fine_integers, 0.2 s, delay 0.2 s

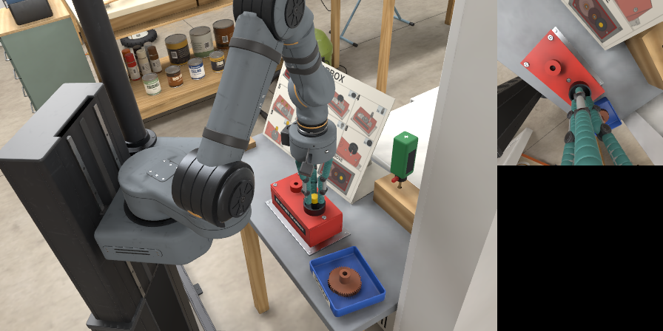R 333 198 977, 0 -1 -100, 79 62 0, 19. Base. Camera 392 -555 1722, -21 74 -64, 98 17 -11
33296,19794,97746,13753,28207,-70,1859,0,0,0

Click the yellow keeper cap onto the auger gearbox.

33298,19862,96681,13751,28206,-69,0,-11,11,-2
